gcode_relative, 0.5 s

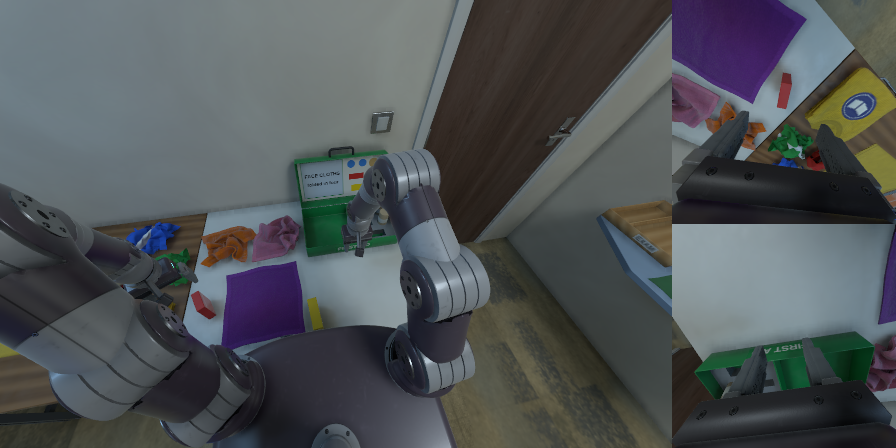R 446 -144 145, 10 -1 -99, -4 100 -1, 50. L 325 394 244, 16 9 -98, -48 87 0, 94. Base. Head -9 52. Camera 17 -10 837, 61 -9 -78, -15 -99 0

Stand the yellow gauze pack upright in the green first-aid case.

T1 G91 G1 X-73.4 Y80.4 Z-4.8 A-0.3 B2.4 C2.7 S50.5
T2 G91 G1 X-0.1 Y0.3 Z-0.1
